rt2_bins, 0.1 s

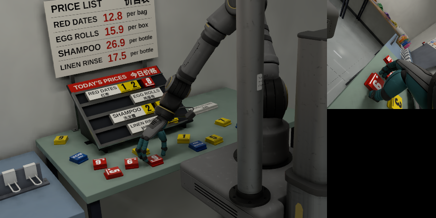R 336 169 24, 0 0 -100, 3 100 0, 47, tips 13 9 104, 17 69 105, 4 69 105. Base. Camera -639 706 574, 81 -48 -34, -53 -84 -7

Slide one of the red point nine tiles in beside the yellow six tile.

0 128 128 127 128 128 128 129 128 130 128 128 125 128 128 125 128 128 128 128
